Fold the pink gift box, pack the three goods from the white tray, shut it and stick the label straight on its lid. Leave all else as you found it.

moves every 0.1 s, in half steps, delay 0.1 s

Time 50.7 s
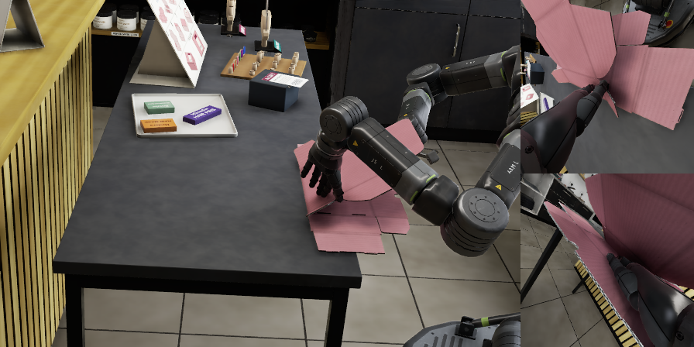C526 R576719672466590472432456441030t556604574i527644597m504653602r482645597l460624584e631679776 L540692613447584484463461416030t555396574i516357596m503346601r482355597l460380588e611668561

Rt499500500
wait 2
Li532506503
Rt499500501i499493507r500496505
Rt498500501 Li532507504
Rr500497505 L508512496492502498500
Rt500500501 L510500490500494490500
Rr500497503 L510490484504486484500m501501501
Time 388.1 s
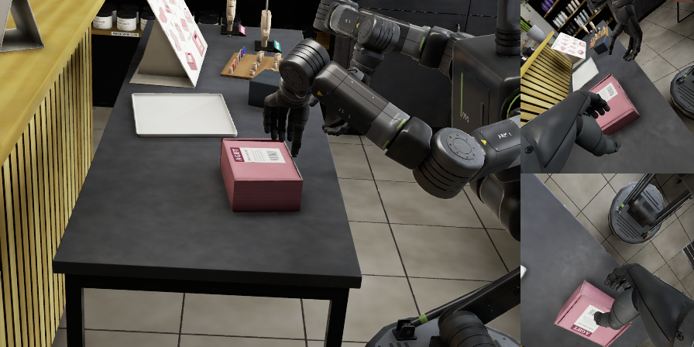C526 R551668679418555484554584508056t515511625i521582625m504582626r488582622l473585609e561630754 L531660616500600500517500401057t515489624i521417625m504417626r487418622l473416609e597643567

hold
L502498504
hold
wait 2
R504498502
hold
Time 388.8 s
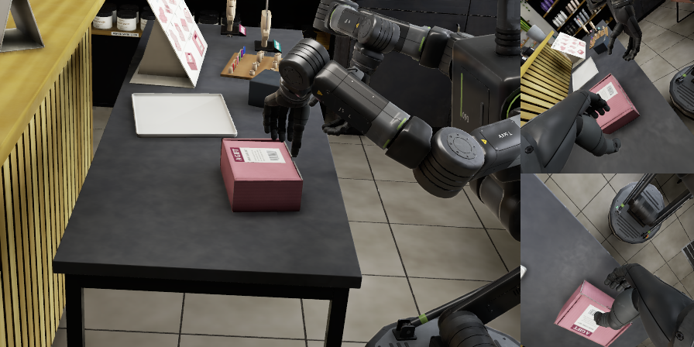C526 R551668679418555484554584508056t515511625i521582625m504582626r488582622l473585609e561629754 L531660616500600499517499401057t515489624i521417625m504417626r487418622l473416609e597642566

hold
hold
hold
hold
hold
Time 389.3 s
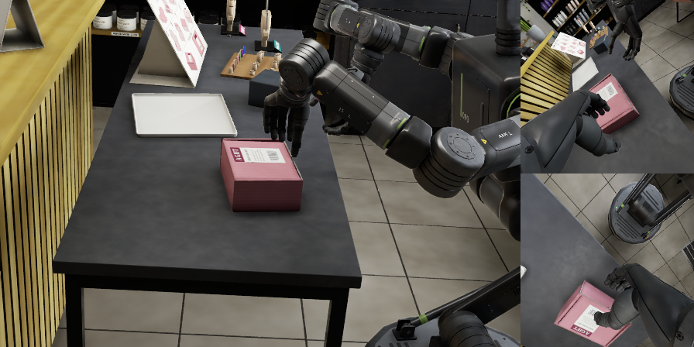C526 R551668679418555484554584508056t515511625i521582625m504582626r488582622l473585609e561629754 L531660616500600499517499401057t515489624i521417625m504417626r487418622l473416609e597642566

hold
hold
hold
hold
hold
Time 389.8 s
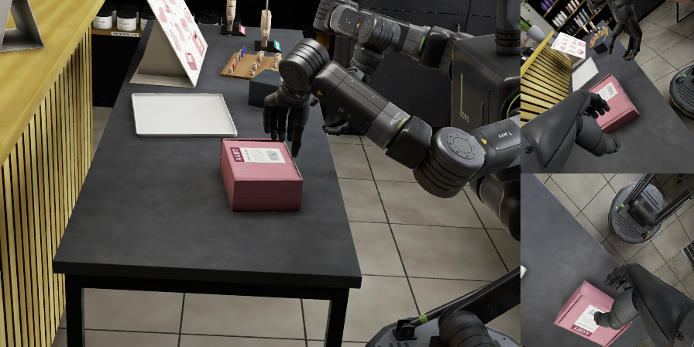C526 R551668679418555484554584508056t515511625i521582625m504582626r488582622l473585609e561629754 L531660616500600499517499401057t515489624i521417625m504417626r487418622l473416609e597642566

done
